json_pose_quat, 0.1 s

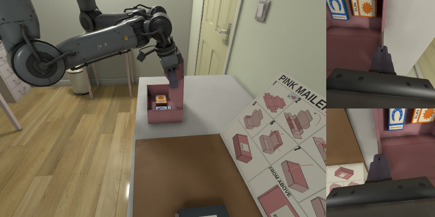R 410 -107 188, 24 2 -97, -8 100 0, 2. L 416 111 188, 24 -3 -97, 15 99 1, 2. Base. Camera 308 -689 495, 9 81 -58, 99 -10 0
{"right": {"position": [0.410, -0.107, 0.188], "rotation": [0.121, -0.041, 0.992, 0.003], "gripper": 0.002}, "left": {"position": [0.416, 0.111, 0.188], "rotation": [0.120, 0.074, 0.990, -0.006], "gripper": 0.002}, "base": [0.000, 0.000, 0.000]}

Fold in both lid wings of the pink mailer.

{"right": {"position": [0.404, -0.102, 0.186], "rotation": [0.145, 0.020, 0.989, 0.000], "gripper": 0.000}, "left": {"position": [0.409, 0.106, 0.186], "rotation": [0.147, 0.013, 0.989, -0.003], "gripper": 0.000}}
